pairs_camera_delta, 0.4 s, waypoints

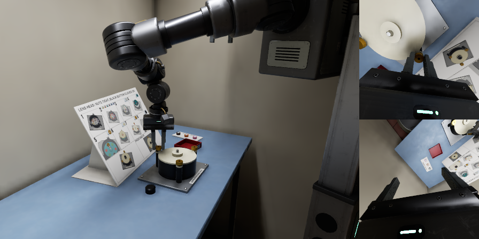R 184 -349 1125, -2 96 29, -76 17 -63, 110. L -80 102 975, -3 96 29, -99 1 -12, 23. Base. Camera 479, 2 -96 -29

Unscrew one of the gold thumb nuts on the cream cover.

R: position x=+0 y=+0 z=+0 rotation rx=+0.0 ry=-0.1 rz=+0.0 | L: position x=+1 y=+0 z=+2 rotation rx=+1.4 ry=-36.7 rz=-11.4 grip=-23 | base forward=+0 left=+0 turn_left=+0.0
